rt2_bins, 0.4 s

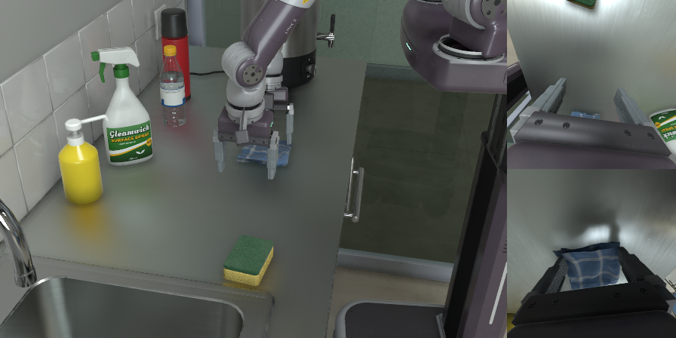R 448 25 20, -3 26 -97, -100 -2 3, 94. L 470 313 107, -1 -14 -99, 99 -15 1, 90. Camera 373 1332 709, 7 -86 -51, -100 -9 1

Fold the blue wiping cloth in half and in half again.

0 128 128 128 128 128 128 0 120 209 127 145 126 117 12
